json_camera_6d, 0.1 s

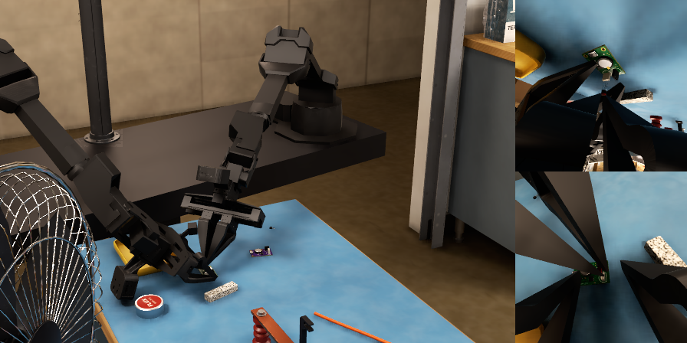R -93 177 1345, 63 51 59, 49 33 -81, 44. L -88 150 1335, -30 88 -37, 92 16 -36, 3. Camera 698, 0 -92 -39
{"right": {"position": [-0.093, 0.177, 1.345], "rotation": [0.606, -0.795, 0.038, 0.490, 0.334, -0.805], "gripper": 0.044}, "left": {"position": [-0.088, 0.150, 1.335], "rotation": [0.261, 0.444, 0.857, 0.918, 0.159, -0.362], "gripper": 0.003}}

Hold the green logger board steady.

{"right": {"position": [-0.093, 0.177, 1.345], "rotation": [0.605, -0.795, 0.035, 0.487, 0.335, -0.806], "gripper": 0.044}, "left": {"position": [-0.088, 0.151, 1.336], "rotation": [0.261, 0.444, 0.857, 0.918, 0.159, -0.362], "gripper": 0.000}}
